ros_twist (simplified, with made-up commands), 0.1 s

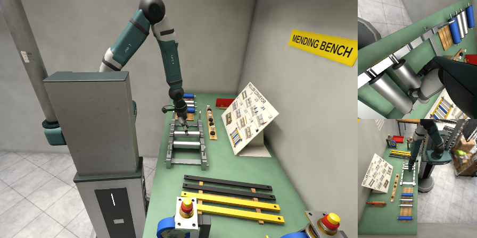R 106 -362 82, -55 -27 -79, 84 -15 -53, 20, tips 14 22 124, 14 70 125, 7 44 63. Base. Camera -685 -223 654, 85 -10 -52, -10 -99 2

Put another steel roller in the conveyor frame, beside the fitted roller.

twist: {linear: {x: -0.005, y: -0.005, z: -0.011}, angular: {x: 0.00, y: 0.00, z: 0.00}}
gripper: {position: 0.005}
thumb: {thumb_x: 0.000, thumb_y: 0.000, thumb_z: 0.000}
index: {index_x: 0.000, index_y: 0.000, index_z: 0.000}
middle: {middle_x: 0.000, middle_y: 0.000, middle_z: 0.000}
cmd_vel: {linear: {x: 0.000, y: 0.000}, angular: {z: 0.00}}
